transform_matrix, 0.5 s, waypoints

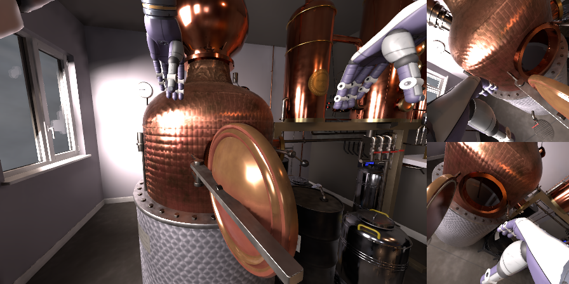R 382 -333 1582, 1 1 -100, 100 0 1, 95, tips 15 -8 124, 21 101 126, 4 102 125, -13 103 122, -28 102 104. L 507 36 1615, 3 1 -100, -100 1 -3, 95, tips 15 9 124, 21 -101 125, 4 -102 125, -12 -102 122, -28 -102 104. Base. Camera 144 -12 1540, 98 -11 -14, -11 -99 0
right matrix: 0.001 1.000 0.012 0.382 1.000 -0.002 0.013 -0.333 0.013 0.012 -1.000 1.582; gripper: 0.095; thumb: 0.015 -0.008 0.124; index: 0.021 0.101 0.126; middle: 0.004 0.102 0.125; ring: -0.013 0.103 0.122; little: -0.028 0.102 0.104
left matrix: -0.013 -1.000 0.026 0.507 -1.000 0.013 0.011 0.036 -0.012 -0.026 -1.000 1.615; gripper: 0.095; thumb: 0.015 0.009 0.124; index: 0.021 -0.101 0.125; middle: 0.004 -0.102 0.125; ring: -0.012 -0.102 0.122; little: -0.028 -0.102 0.104
base: 0.000 0.000 0.000

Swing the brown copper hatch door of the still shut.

right matrix: 0.001 0.986 0.164 0.421 0.995 -0.017 0.098 -0.359 0.100 0.163 -0.982 1.558; gripper: 0.063; thumb: 0.015 0.009 0.124; index: 0.021 0.087 0.126; middle: 0.004 0.086 0.125; ring: -0.012 0.088 0.122; little: -0.028 0.088 0.109
left matrix: -0.169 -0.950 0.262 0.486 -0.982 0.185 0.036 0.058 -0.083 -0.251 -0.964 1.587; gripper: 0.050; thumb: 0.015 -0.018 0.124; index: 0.021 -0.079 0.126; middle: 0.004 -0.078 0.125; ring: -0.012 -0.078 0.122; little: -0.028 -0.081 0.109
